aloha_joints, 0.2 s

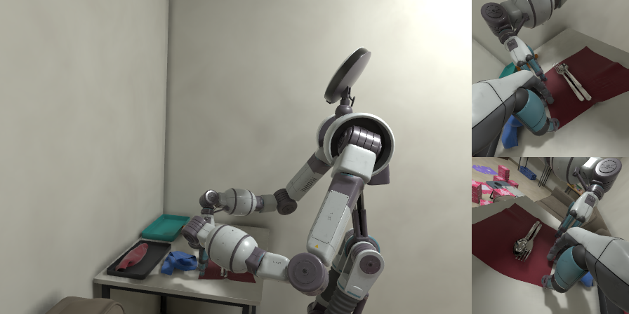R joints 38 20 -37 87 66 -81 -63, 600 -13 33, 0 2 -100, -12 99 2, 40, tips 22 28 153, 30 88 154, 6 88 154. L joints 27 30 -24 96 68 -77 -59, 579 153 33, 1 -5 -100, -15 99 -5, 40, tips 21 -28 153, 30 -88 154, 6 -88 154. Torso joints 554. Base. Camera 266 1400 704, 16 -98 -14, -98 -17 6
[0.476, 0.530, -0.424, 1.667, 1.190, -1.344, -1.031, 0.33, 0.021, -0.028, 0.153, 0.030, -0.088, 0.154, 0.006, -0.088, 0.154, 0.671, 0.353, -0.648, 1.517, 1.152, -1.410, -1.105, 0.33, 0.022, 0.028, 0.153, 0.030, 0.088, 0.154, 0.006, 0.088, 0.154, 0.554, 0.000, 0.000, 0.000]

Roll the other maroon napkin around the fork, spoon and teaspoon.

[0.473, 0.527, -0.427, 1.652, 1.188, -1.334, -1.044, 0.34, 0.022, -0.029, 0.153, 0.030, -0.088, 0.154, 0.006, -0.088, 0.154, 0.667, 0.351, -0.651, 1.503, 1.149, -1.400, -1.117, 0.33, 0.022, 0.028, 0.153, 0.030, 0.088, 0.154, 0.006, 0.088, 0.154, 0.554, 0.000, 0.000, 0.000]
